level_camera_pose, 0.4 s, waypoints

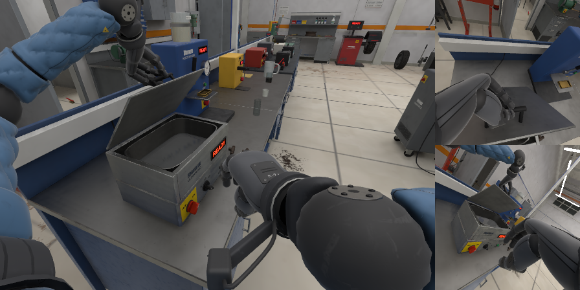R 32 258 247, -11 91 41, -22 -42 88, 31, tips 15 27 125, 26 74 125, 6 75 125, -15 75 121. L -175 147 635, 58 65 49, 81 -51 -28, 2, tips 15 -32 123, 23 -47 123, 6 -54 125, -13 -47 121. Head 36 32. Camera 567, 0 53 85, 100 0 0
R508564312489591541478458588031t500500500i500500500m500500500r500500500 L456537409558565549581449472002t500500500i500500500m500500500r500500500 E500500

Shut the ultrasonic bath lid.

R508564312490591541478458588031t500499500 L473554400551571549586462465000t506470487i499514493m500512493r500505497
